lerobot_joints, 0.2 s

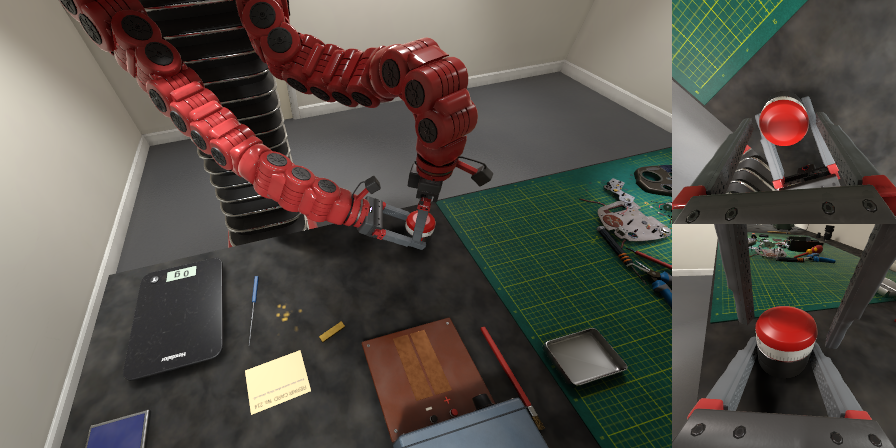R joints -42 16 1 7 73 -10 98, 581 392 816, 32 86 -39, 94 -35 0, 61. L joints -7 16 28 16 40 -39 -144, 581 393 857, 0 0 -100, 81 -58 0, 80. Torso joints 691. Camera 962 133 1356, -64 12 -76, 25 97 -5
{"right_j1.pos": -41.5, "right_j2.pos": 15.6, "right_j3.pos": 1.3, "right_j4.pos": 6.8, "right_j5.pos": 73.1, "right_j6.pos": -9.9, "right_j7.pos": 98.2, "right_grip.pos": 76, "left_j1.pos": -6.7, "left_j2.pos": 15.6, "left_j3.pos": 28.0, "left_j4.pos": 15.8, "left_j5.pos": 40.4, "left_j6.pos": -39.4, "left_j7.pos": -144.3, "left_grip.pos": 100, "t1.pos": 691.1}

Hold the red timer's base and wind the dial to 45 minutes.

{"right_j1.pos": -41.5, "right_j2.pos": 15.6, "right_j3.pos": 1.3, "right_j4.pos": 6.8, "right_j5.pos": 72.9, "right_j6.pos": -9.9, "right_j7.pos": 98.3, "right_grip.pos": 64, "left_j1.pos": -10.9, "left_j2.pos": 15.7, "left_j3.pos": 31.8, "left_j4.pos": 15.4, "left_j5.pos": 45.2, "left_j6.pos": -39.6, "left_j7.pos": -142.7, "left_grip.pos": 100, "t1.pos": 691.3}
